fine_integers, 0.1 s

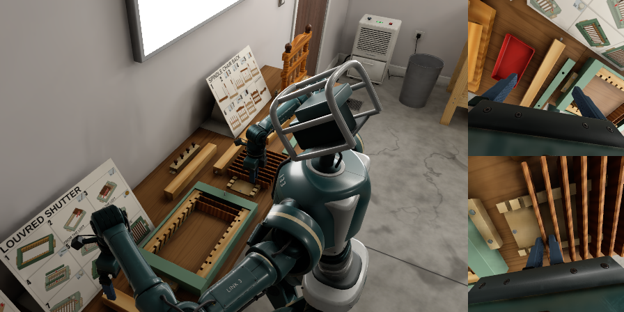R 330 -246 38, 0 -1 -100, -1 -100 1, 13. L 410 413 186, 1 0 -100, 26 -97 0, 110. Base. Camera -104 829 1075, 34 -70 -63, -89 -46 3
33004,-24597,3769,31353,-161,-71,1280,40986,41335,18559,31115,4141,88,11000,0,0,0

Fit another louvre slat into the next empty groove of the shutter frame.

33017,-24584,3811,31354,-170,-67,169,40985,41336,18552,31114,4142,86,11000,-20,-4,0
